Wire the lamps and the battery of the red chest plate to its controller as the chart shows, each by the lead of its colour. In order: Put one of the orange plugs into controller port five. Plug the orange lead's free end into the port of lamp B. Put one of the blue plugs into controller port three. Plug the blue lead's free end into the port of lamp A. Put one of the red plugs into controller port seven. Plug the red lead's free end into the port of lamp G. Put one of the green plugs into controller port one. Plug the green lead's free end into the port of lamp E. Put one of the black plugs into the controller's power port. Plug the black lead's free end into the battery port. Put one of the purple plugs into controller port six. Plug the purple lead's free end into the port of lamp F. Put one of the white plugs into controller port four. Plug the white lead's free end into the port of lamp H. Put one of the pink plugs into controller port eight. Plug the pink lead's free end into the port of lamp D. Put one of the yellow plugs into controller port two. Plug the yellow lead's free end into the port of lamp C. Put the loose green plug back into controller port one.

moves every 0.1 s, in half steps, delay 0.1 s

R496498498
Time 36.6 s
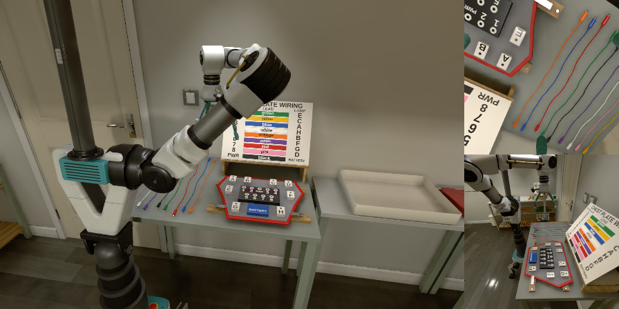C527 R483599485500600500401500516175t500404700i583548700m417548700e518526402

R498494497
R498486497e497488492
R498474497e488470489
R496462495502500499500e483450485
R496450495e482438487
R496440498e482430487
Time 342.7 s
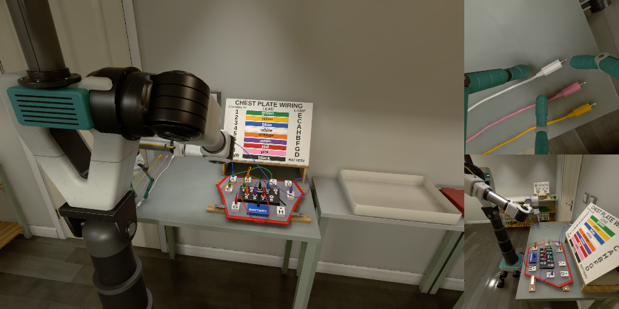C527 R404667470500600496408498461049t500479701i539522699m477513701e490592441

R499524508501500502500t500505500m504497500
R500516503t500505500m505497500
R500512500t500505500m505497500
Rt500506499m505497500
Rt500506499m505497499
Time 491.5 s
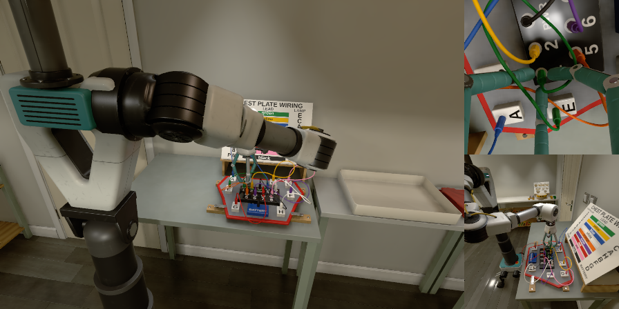C527 R517655488500600500422500437032t500476699i518511699m481510699e555574404

Ri512507500m495503501
Rt500499501i508505500m501500501
Ri502502500m501500500
Rt500506499i492496499m506497498
Rt500511497i485491497m512493497
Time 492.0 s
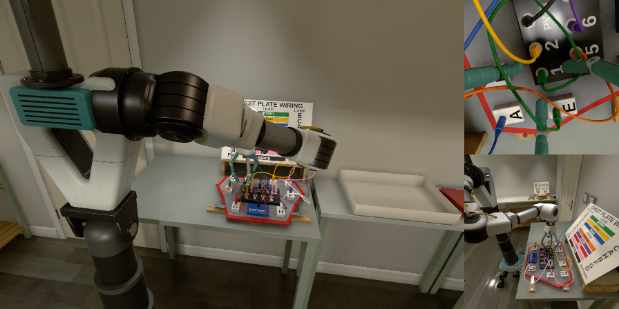C527 R517655488500600500422500437051t500469700i529516699m473516699e555574404

Rt500510497i485492497m512493497
Rt500505499i492496499m506496499
R497496500t500501501i499500501m501499501
R497492500i502501502m498501502
R497488500i502501502
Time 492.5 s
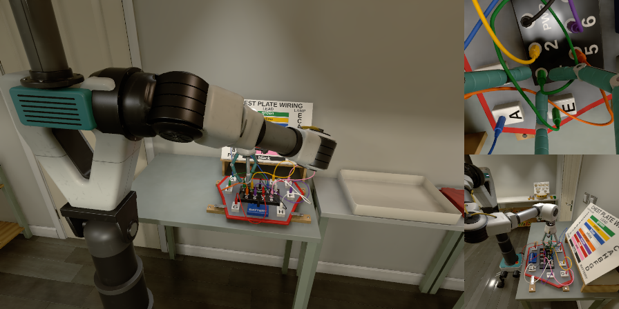C527 R517655488500600500422500437025t500480698i515509697m483509697e555574404

R496486498t500500501m498501501
R498482497i501501501
R498480497t500495501i506503501m496503501
R499476498t500489501i510506501m492505501
R499474498
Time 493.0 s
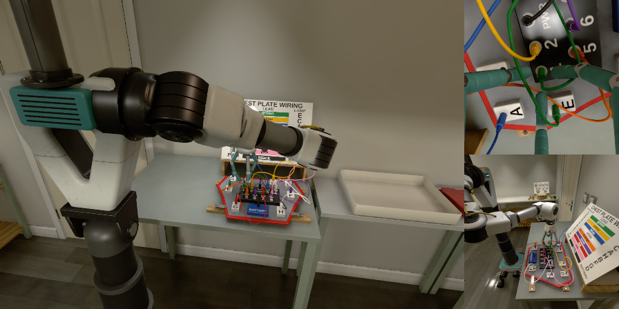C527 R516653488500600500422500437034t500477699i520511699m480512699e555573404

R499470498e507482502
R497468500t500499500m498501500
R496468498
R496468498
R498468497
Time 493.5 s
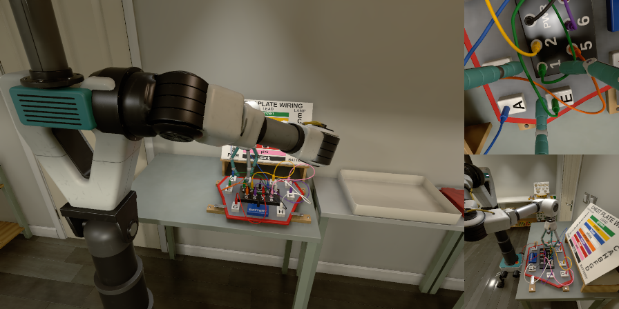C527 R516647488500600500422500437049t500469700i526515699m473515699e557570405

R499468498
R499472498
R499476498
R498482497
hold
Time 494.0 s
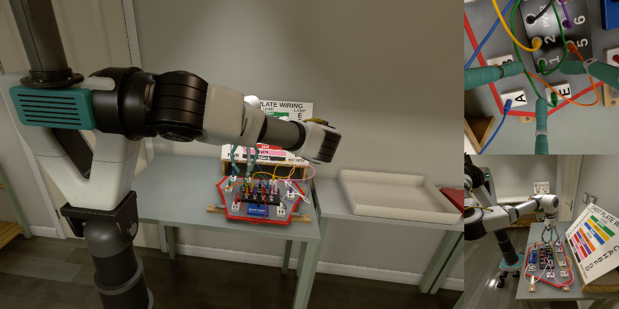C527 R517642488500600500422500437049t500469700i526515699m473515699e557568405

hold
R497496500
hold
hold
hold
R496480495t500495500i505503500m495503500
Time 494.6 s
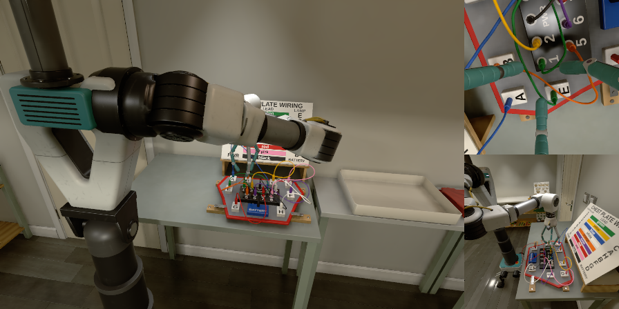C527 R517641488500600500422500437049t500469700i526515699m473515699e557568405

R495458491t500489500i510506500m490506500
R495430481500504500500t500485500i514508500m486508500
R496414470499512498500t500483500i515509500m485509500
R501414450499532498500t500483500i515509500m485509500
R507422435500552500500t500483500i515509500m485509500
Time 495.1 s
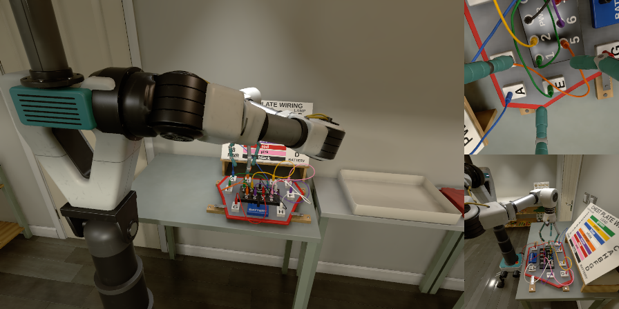C527 R516632485500600500420500440088t500450700i543525700m457525700e560564403

R514436418498570501500t500483500i515508500m485509500
R516446408498580501500t500483500i515508500m485508500
R518450404498586501500t500483500i515508500m485508500
R518452404498588501500t500484500i515509500m485508500
R520452403498590501500t500484500i515509500m485509500
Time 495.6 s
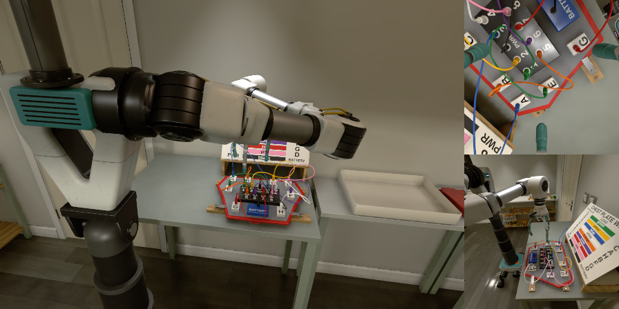C527 R520620469500600501401500485144t500421700i567539700m432539700e567556389

R520452403497590500500t500485500i514508500m487508500
R518452404497588500500
R518454407498584501500i503502500m497502500
R515460419498574501500
R510466436498558501500
